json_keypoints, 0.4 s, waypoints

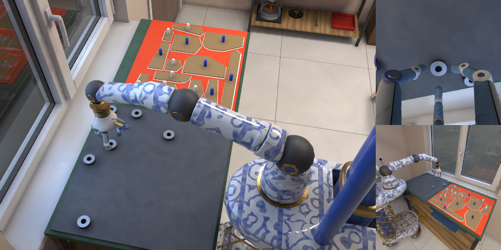R 687 -140 60, -1 1 -100, 71 70 0, 57, tips 0 -36 146, 32 18 146, -32 19 146. Base. Camera 238 661 1233, 12 -61 -78, -98 -19 0
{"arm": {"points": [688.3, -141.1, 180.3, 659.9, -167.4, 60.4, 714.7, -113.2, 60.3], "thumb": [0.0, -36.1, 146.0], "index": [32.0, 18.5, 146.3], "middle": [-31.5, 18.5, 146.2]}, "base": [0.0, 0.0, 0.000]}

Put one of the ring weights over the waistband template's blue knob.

{"arm": {"points": [688.7, -141.4, 146.2, 664.6, -163.6, 26.3, 711.0, -117.8, 26.2], "thumb": [0.0, -31.2, 146.0], "index": [25.6, 15.3, 146.3], "middle": [-27.1, 15.8, 146.2]}, "base": [0.0, -0.1, 0.000]}
